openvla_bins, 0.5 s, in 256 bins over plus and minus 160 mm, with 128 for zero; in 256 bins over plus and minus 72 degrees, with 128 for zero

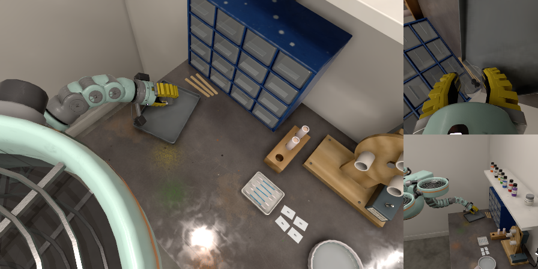R -106 -121 758, 74 1 67, -65 27 71, 41. Camera 699, 4 -42 -91

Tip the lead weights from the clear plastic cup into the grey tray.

127 129 131 165 128 162 104
